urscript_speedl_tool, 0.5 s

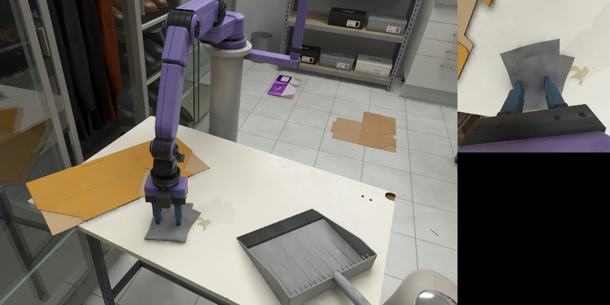R -120 663 633, 0 100 -1, 100 0 -4, 42. Camera 677, 3 58 82, 100 -5 0

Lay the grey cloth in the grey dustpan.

speedl(in_tool([0.064, 0.146, 0.002, 0.00, 0.00, 0.00]), a=5)
rq_move(142)
